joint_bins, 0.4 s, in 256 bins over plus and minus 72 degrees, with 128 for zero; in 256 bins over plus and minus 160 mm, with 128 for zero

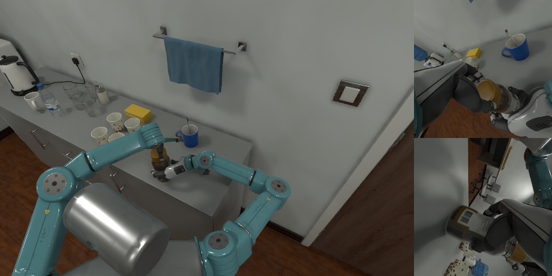R joints 86 62 -66 115 119 -34 -114, 588 -122 69, 77 48 -43, -52 85 1, 64, tips 15 7 125, 21 85 125, 4 87 125. L joints 138 -13 -93 63 82 -90 83, 590 -123 166, 0 -1 -100, -99 -14 0, 57, tips 15 -11 124, 22 -83 125, 3 -84 125. Torso joints 100. Camera -50 -167 857, 68 -17 -71, -27 -96 -3

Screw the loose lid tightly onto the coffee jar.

128 128 128 128 128 128 128 131 128 128 128 128 128 128 128 128 128 116 149 141 147 129 154 68 111 128 128 128 128 128 128 128 128 128 128
